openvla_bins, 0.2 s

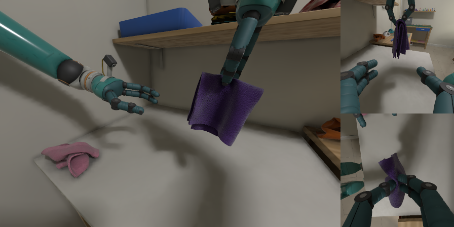R 118 -74 230, -17 87 47, 50 -34 80, 4, tips 0 -11 145, 12 9 147, -12 12 147. L -63 -29 304, 93 36 -9, -25 42 -87, 79, tips 0 49 145, 12 -48 147, -12 -48 146. Base. Head 26 24. Camera 1074, 0 -91 -41

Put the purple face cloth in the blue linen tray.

133 128 123 127 144 138 0 128 128 128 128 128 128 128 128 128 132 128 127 124 128 124 161 128 128 128 128 128 128 128 128 128 128 128 128 128 128
